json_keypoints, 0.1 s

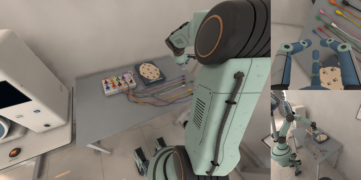R 432 -347 210, 0 -62 -79, 1 79 -62, 24, tips 0 -20 146, 17 10 146, -17 10 147. Base. Head -22 52. Camera 45 182 629, 57 -23 -79, -37 -93 0
{"arm": {"points": [432.0, -273.3, 304.0, 431.8, -364.8, 223.2, 432.1, -330.2, 196.1], "thumb": [0.0, -20.2, 146.5], "index": [17.5, 9.8, 146.3], "middle": [-17.3, 9.6, 146.7]}, "base": [0.0, 0.0, 0.000], "head": [-0.382, 0.908]}

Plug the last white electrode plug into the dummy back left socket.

{"arm": {"points": [432.2, -273.0, 304.0, 432.0, -364.5, 223.3, 432.3, -329.9, 196.0], "thumb": [0.0, -20.7, 146.3], "index": [17.3, 9.9, 147.0], "middle": [-17.1, 9.7, 146.7]}, "base": [7.5, -31.5, -0.002]}
